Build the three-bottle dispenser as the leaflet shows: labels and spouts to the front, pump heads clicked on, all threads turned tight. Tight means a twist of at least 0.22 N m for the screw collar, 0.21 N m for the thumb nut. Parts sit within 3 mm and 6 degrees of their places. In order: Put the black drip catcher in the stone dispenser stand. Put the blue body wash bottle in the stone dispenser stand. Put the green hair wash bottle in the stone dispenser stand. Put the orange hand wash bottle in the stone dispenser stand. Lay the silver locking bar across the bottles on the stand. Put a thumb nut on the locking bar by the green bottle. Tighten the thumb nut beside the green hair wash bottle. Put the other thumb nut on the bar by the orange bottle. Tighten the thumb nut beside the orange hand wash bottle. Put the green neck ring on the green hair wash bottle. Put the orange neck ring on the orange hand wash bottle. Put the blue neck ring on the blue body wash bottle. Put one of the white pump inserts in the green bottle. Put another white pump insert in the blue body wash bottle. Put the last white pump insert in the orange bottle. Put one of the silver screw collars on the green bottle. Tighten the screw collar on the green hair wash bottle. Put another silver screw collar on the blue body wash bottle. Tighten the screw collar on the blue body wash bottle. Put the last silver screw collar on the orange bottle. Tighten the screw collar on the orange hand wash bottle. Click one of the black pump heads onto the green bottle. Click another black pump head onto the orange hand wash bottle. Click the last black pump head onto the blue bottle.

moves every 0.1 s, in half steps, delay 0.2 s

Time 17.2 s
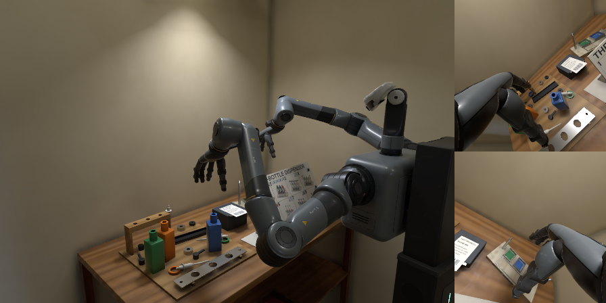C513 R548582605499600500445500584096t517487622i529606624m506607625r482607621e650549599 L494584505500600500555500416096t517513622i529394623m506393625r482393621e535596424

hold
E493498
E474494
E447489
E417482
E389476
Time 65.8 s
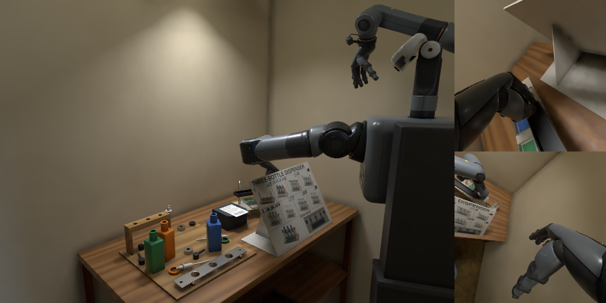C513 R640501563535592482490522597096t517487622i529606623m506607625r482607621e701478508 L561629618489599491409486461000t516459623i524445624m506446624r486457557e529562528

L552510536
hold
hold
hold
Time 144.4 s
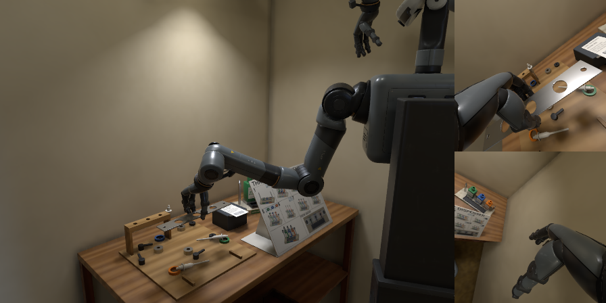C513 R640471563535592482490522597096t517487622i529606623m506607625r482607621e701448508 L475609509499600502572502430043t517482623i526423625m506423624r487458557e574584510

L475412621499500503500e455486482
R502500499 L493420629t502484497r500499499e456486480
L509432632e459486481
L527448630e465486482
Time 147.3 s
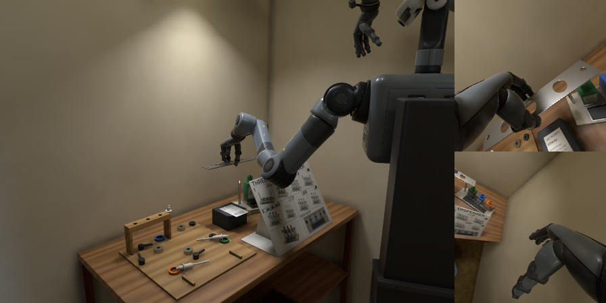C513 R640471563535592482490522597096t517487622i529606623m506607625r482607621e701448508 L513590605499600502561502421043t517482623i526423625m506423624r486457556e547572502

L616502587502524499500e475454564
L609510573502522499500e476452556
L595520558502520499500e478450547
L570526543503514498500e479450537
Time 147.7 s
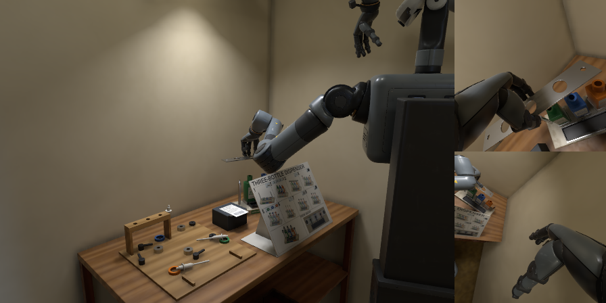C513 R640471563535592482490522597096t517487622i529606623m506607625r482607621e701448508 L537591626499600502545502411043t517482623i526423625m506423624r486457556e541563516

L546530527503510498500e480450527
L524530515e481454519
L505526508e483458514
L495520503e484466508
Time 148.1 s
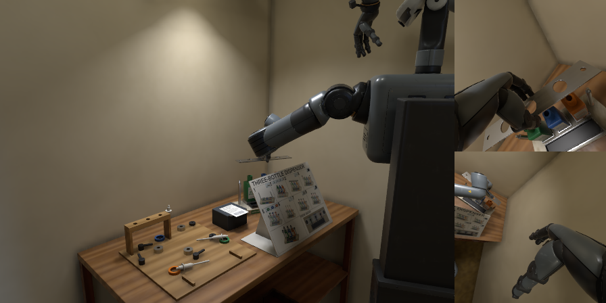C513 R640471563535592482490522597096t517487622i529606623m506607625r482607621e701448508 L554597636500600502534502406043t517482623i526423625m506423624r486457556e536552525

L491512501e489474505
L496504500502498499500e494484502
L500498500
hold
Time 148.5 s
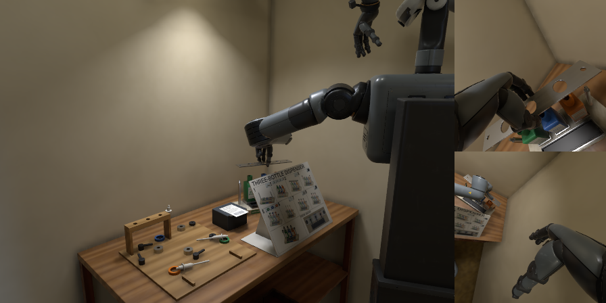C513 R640471563535592482490522597096t517487622i529606623m506607625r482607621e701448508 L553603638500600502534502406043t517482623i526423625m506423624r486457556e533545528

hold
hold
L501530497500502500500
L501560494
L501556494499502498500
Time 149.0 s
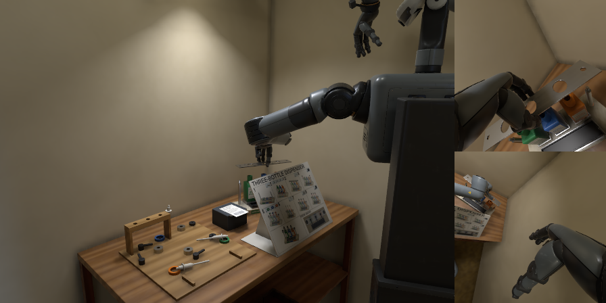C513 R640471563535592482490522597096t517487622i529606623m506607625r482607621e701448509 L553603638501600503535502406043t517482623i526423625m506423624r486457556e533544528

L501534497
L502516499
hold
hold
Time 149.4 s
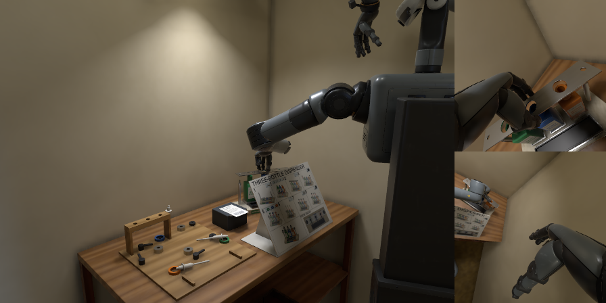C513 R640471563535592482490522597096t517487622i529606623m506607625r482607621e701448508 L553614637502600502534501406043t517482623i526423625m506423624r486457556e536549528

hold
hold
hold
L499498498501500502500
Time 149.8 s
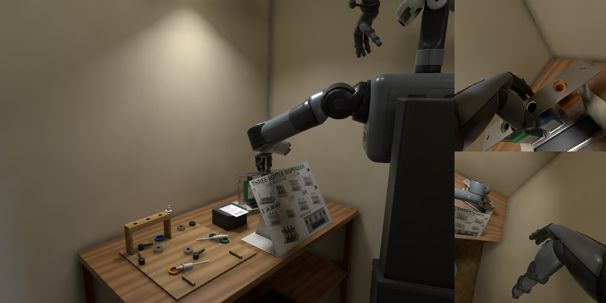C513 R640471563535592482490522597096t517487622i529606623m506607625r482607621e701448508 L554615637502600502534501406043t517482623i526423625m506423624r486457556e536549528

L499500498
hold
L500498500
L500498500
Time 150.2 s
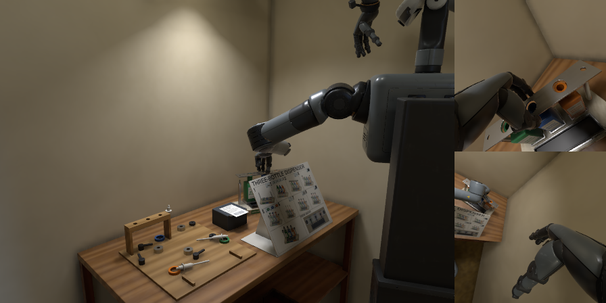C513 R640471563535592482490522597096t517487622i529606623m506607625r482607621e701448508 L553615637501600502534502406043t517482623i526423625m506423624r486457556e536550527

hold
hold
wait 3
L499496498
hold
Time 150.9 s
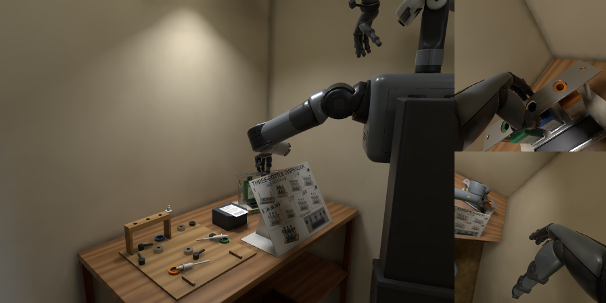C513 R640471563535592482490522597096t517487622i529606623m506607625r482607621e701448508 L553615637501600502534502406043t517482623i526423625m506423624r486457556e536550528

hold
hold
L503498498500498500500
hold
Lt500484498i500508499
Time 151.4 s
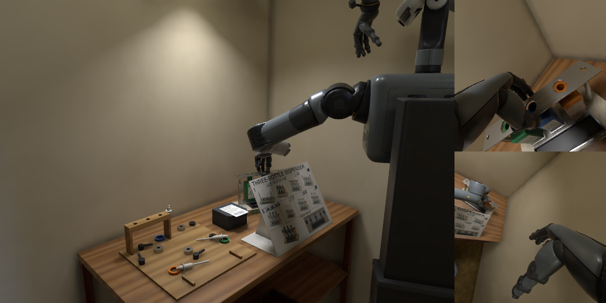C513 R640471563535592482490522597096t517487622i529606623m506607625r482607621e701448508 L553615637501600502534502406043t517482623i526423625m506423624r486457556e536550527

hold
hold
hold
L501496502500498500500
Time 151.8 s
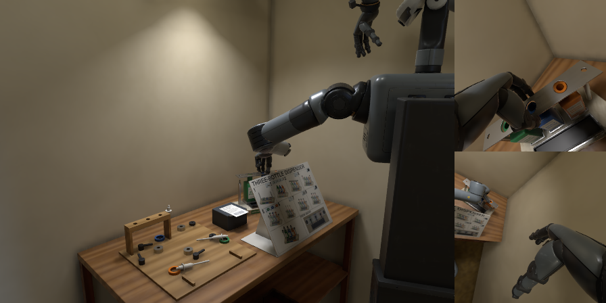C513 R640471563535592482490522597096t517487622i529606623m506607625r482607621e701448508 L553616637501600502535502406043t516482624i526423625m506423624r486457556e536550527

hold
L502498499499498498500
L502498499
Lt502484497i500508499
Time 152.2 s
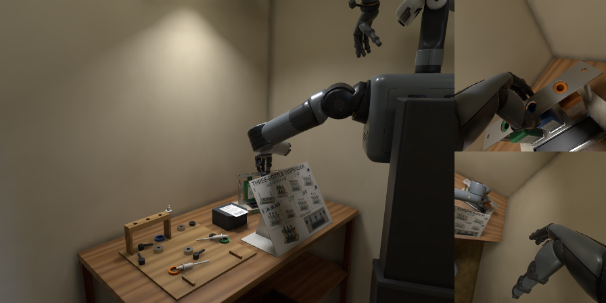C513 R640471563535592482490522597096t517487622i529606623m506607625r482607621e701448508 L553615637501600502535502407043t516482624i526423625m506423624r486457556e537550528

hold
hold
L499500498
L499502498498498501500
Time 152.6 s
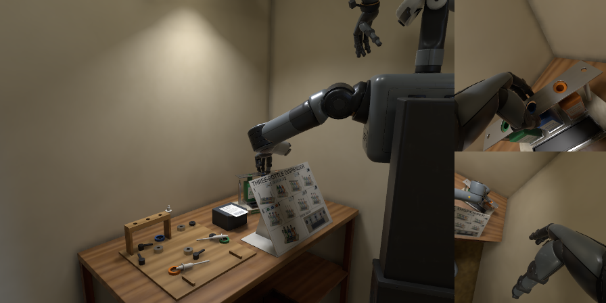C513 R640471563535592482490522597096t517487622i529606623m506607625r482607621e701448508 L554616637502600502536501407043t516482624i526423625m506423624r486457556e537550528

L499502498
hold
hold
hold
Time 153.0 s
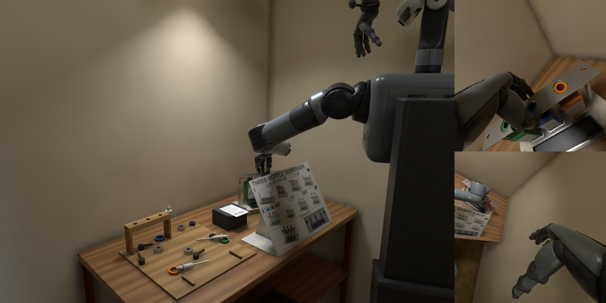C513 R640471563535592482490522597096t517487622i529606623m506607625r482607621e701448508 L553616637502600501537500407043t516482624i526423625m506423624r486457556e537550528

L502492499
L502490499
L502488499
L500490500
hold
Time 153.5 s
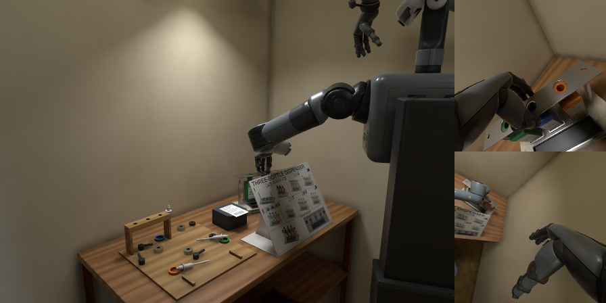C513 R640471563535592482490522597096t517487622i529606623m506607625r482607621e701448508 L553615637502600501537500407043t516482624i526423625m506423624r486457556e537550528

Lt503484497i500508499
L501496497
hold
hold
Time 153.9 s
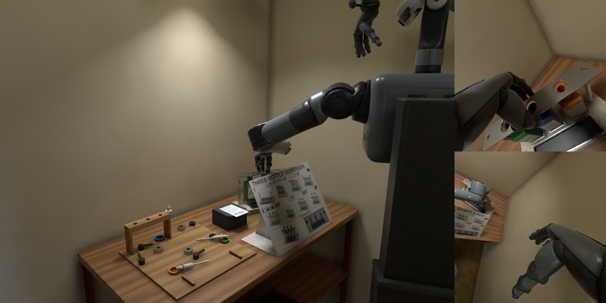C513 R640471563535592482490522597096t517487622i529606623m506607625r482607621e701448508 L553615637502600501537500407043t517482624i526423625m506423624r486457556e537550528

L502500499501502502500
L502502499501504502500
hold
L500498500500502500500
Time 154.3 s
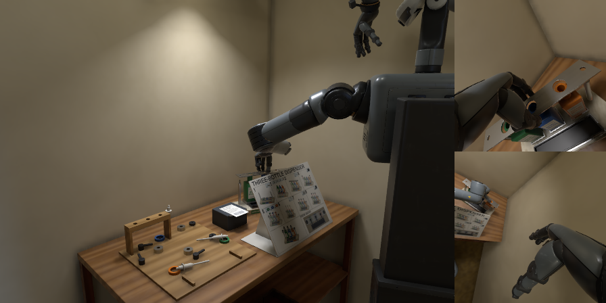C513 R640471563535592482490522597096t517487622i529606623m506607625r482607621e701448508 L553615637501600501536501407043t518482624i526423625m506423624r486457556e537550528

hold
hold
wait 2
L500498500502502499500
Lt500484497i500508499m499507499
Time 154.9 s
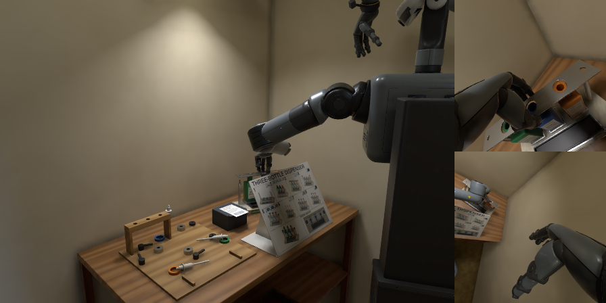C513 R640471563535592482490522597096t517487622i529606623m506607625r482607621e701448508 L553615637501600501535501406043t518482624i526423625m506423624r486457556e537550528

hold
hold
L502500499499500498500
L502504499
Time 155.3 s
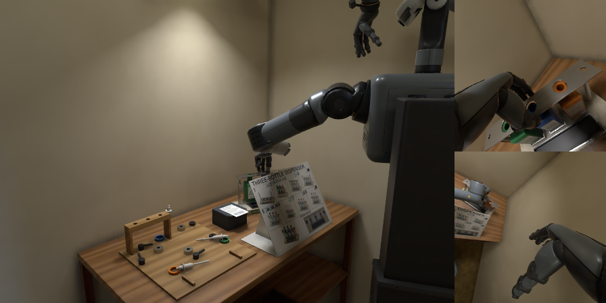C513 R640471563535592482490522597096t517487622i529606623m506607625r482607621e701448508 L553615637502600502534501406043t517482624i526423625m506422625r486457556e536550528

hold
hold
L499494498
L499492498
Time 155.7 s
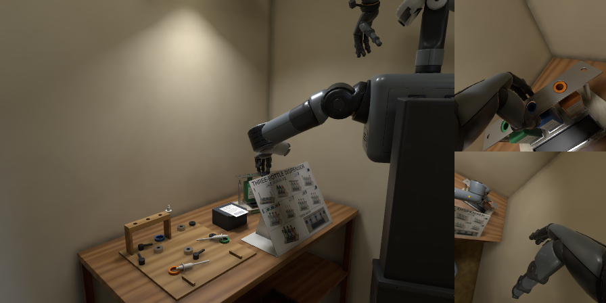C513 R640471563535592482490522597096t517487622i529606623m506607625r482607621e701448508 L553616637502600501534501406043t516482624i526423625m506422625r486457556e537550528

L502490499
L502490499
hold
L502496499498502501500
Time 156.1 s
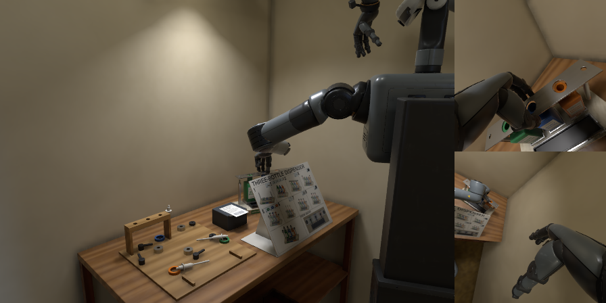C513 R640471563535592482490522597096t517487622i529606623m506607625r482607621e701448508 L553615637502600501534501406043t516482624i526423625m506422625r486457556e536550528

hold
L500496500500500500500
hold
L501498497501496502500
L501500497502494506500
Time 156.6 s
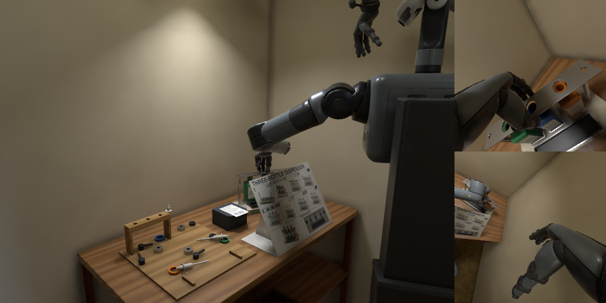C513 R640471563535592482490522597096t517487622i529606623m506607625r482607621e701448508 L553615637502600501533500406043t516482624i526423625m506422625r486457556e536549528

hold
L502498499501498502500
L502498499t503484497i500508499m499508498
hold
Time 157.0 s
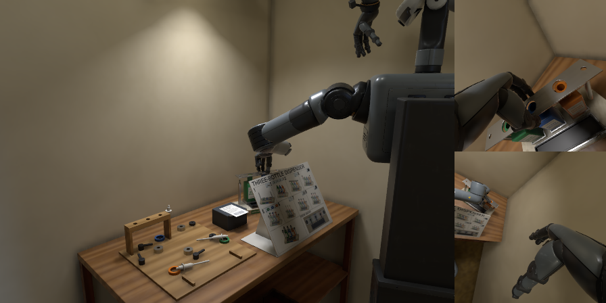C513 R640471563535592482490522597096t517487622i529606623m506607625r482607621e701448508 L553615637499600501536501407043t516482624i526423625m506422625r486457556e537550528

hold
hold
L502498499
hold
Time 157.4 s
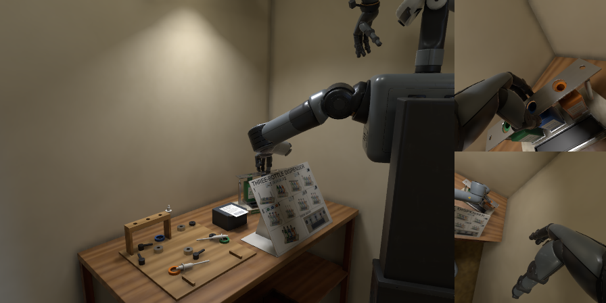C513 R640471563535592482490522597096t517487622i529606623m506607625r482607621e701448508 L553615637499600502536502407043t518482624i526423625m506423625r486457556e537550528

hold
hold
L500498500498504501500
L500496500498506501500
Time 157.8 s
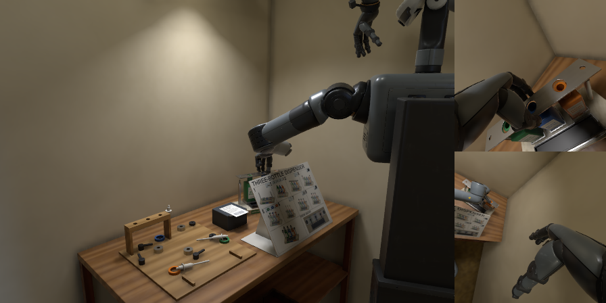C513 R640471563535592482490522597096t517487622i529606623m506607625r482607621e701448508 L553615637499600502536502407043t518482624i526423625m506423625r486457556e537550528

hold
L501498497500502500500t500484497i500508499m499508498
hold
hold
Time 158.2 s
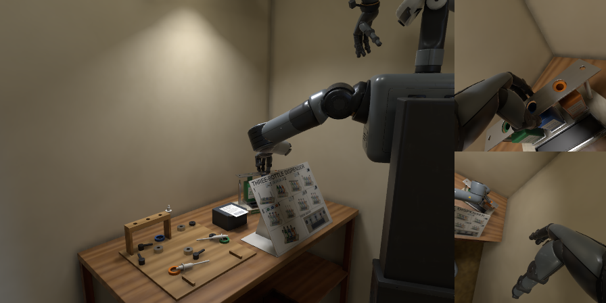C513 R640471563535592482490522597096t517487622i529606623m506607625r482607621e701448508 L553615637499600501534501406043t518482624i526423625m506423625r486457556e537550528

L500496500
hold
hold
L502500499
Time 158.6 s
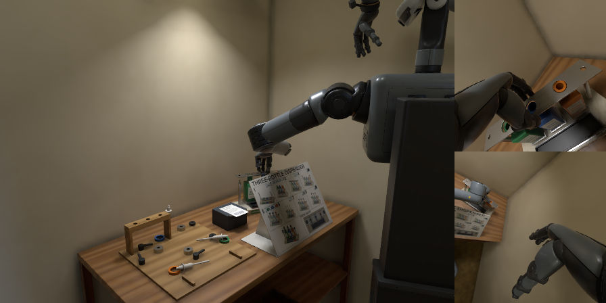C513 R640471563535592482490522597096t517487622i529606623m506607625r482607621e701448508 L553615637499600501533501406043t517482624i526423625m506423625r486457556e537550528

L502504499
hold
hold
hold
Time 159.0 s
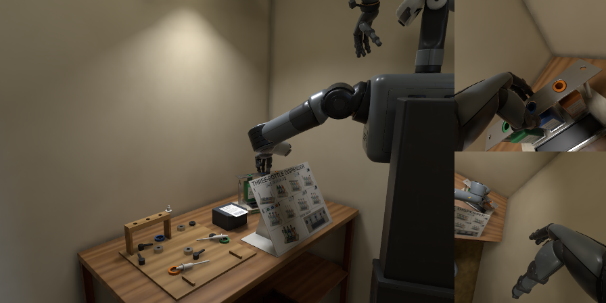C513 R640471563535592482490522597096t517487622i529606623m506607625r482607621e701448508 L553616637499600501533501406043t517482624i526423625m506423625r486457556e537550528

L499494498
L499490498
L502488499
L502490499
L500492500
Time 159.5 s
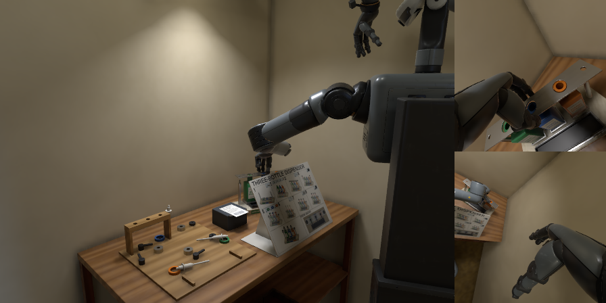C513 R640471563535592482490522597096t517487622i529606623m506607625r482607621e701448508 L553616637499600501533501406043t517482624i526423625m506423625r486457556e537550528

hold
hold
hold
L502500499501498502500
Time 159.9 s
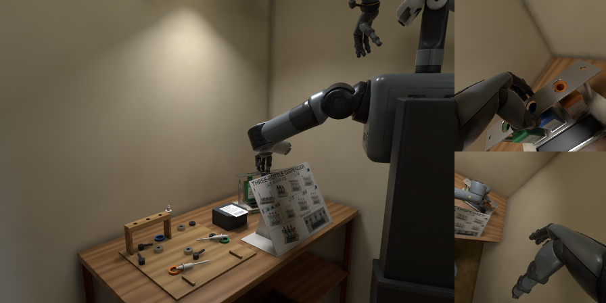C513 R640471563535592482490522597096t517487622i529606623m506607625r482607621e701448508 L553615637499600501533501406043t517482624i526423625m506423625r486457556e536550528

L504502500501496502500
hold
L503498501
hold
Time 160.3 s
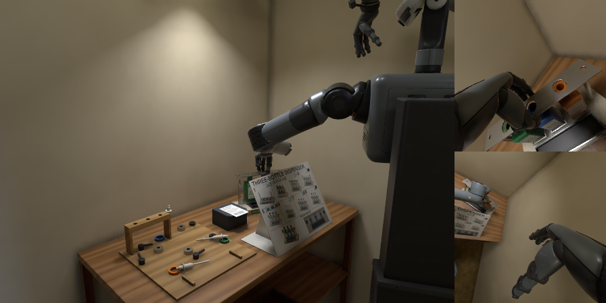C513 R640471563535592482490522597096t517487622i529606623m506607625r482607621e701448508 L553615637498600501535502406043t517482624i526423625m506423625r486457556e537550528

hold
hold
L499502498502500499500
L499506498501498497500
